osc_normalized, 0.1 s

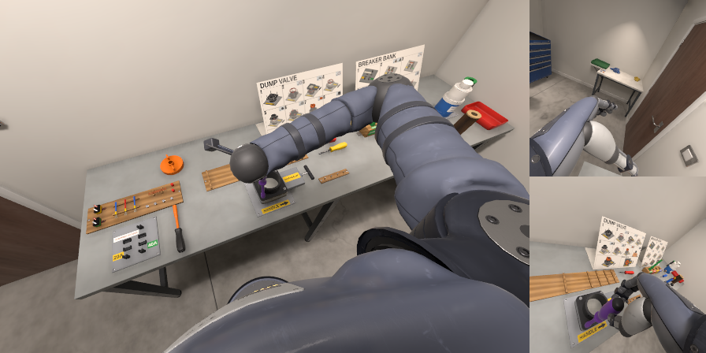R 432 -151 1128, 11 0 -99, 67 -74 7, 20, tips 15 29 124, 23 65 125, 6 63 125, -11 43 56, -22 42 51. L 397 405 1463, 74 40 -54, 48 -88 0, 96, tips 15 12 123, 21 -106 124, 4 -106 125, -13 -107 122, -28 -104 102. Base. Head -22 57. Camera 113 -26 1615, 50 -21 -84, -38 -93 0

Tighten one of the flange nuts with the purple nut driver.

[0.002, 0.004, 0.011, -0.005, 0.000, -0.202, 0.88, 0.000, 0.000, 0.000, 0.000, 0.000, 0.000, 0.000, 0.000, 0.000, 0.000, 0.000, 0.000, 0.000, 0.000, 0.000, 0.000, 0.000, 0.000, 0.000, 0.000, 0.000, -1.00, 0.000, 0.000, 0.000, 0.000, 0.000, 0.000, 0.000, 0.000, 0.000, 0.000, 0.000, 0.000, 0.000, 0.000, 0.000, 0.000, 0.000, 0.000, 0.000, 0.000]
